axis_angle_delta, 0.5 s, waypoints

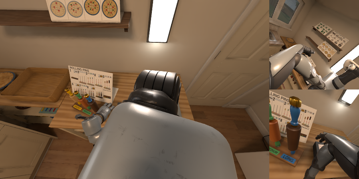R 363 -242 190, 27 -2 -96, -12 -99 -1, 96, tips 16 -30 112, 31 123 112, 6 124 113, -20 124 110. L 169 295 835, -27 -93 -24, -96 28 -1, 96, tips 17 13 122, 29 -106 123, 6 -107 125, -18 -107 121. Base. Head -71 54. Camera 74 -69 835, 19 -56 -81, -95 -32 0

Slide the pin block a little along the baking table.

done
